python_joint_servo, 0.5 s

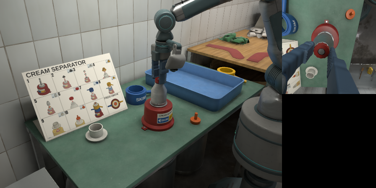R joints -37 20 94 0 65 -27, 463 318 223, 0 -1 -100, -89 45 0, 38. Torso joints 103. Base. Camera 36 1102 637, 50 -73 -47, -83 -56 0
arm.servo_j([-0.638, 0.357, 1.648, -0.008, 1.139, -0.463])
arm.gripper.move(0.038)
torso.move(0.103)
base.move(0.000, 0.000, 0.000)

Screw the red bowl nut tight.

arm.servo_j([-0.632, 0.398, 1.585, -0.005, 1.153, 0.649])
arm.gripper.move(0.000)
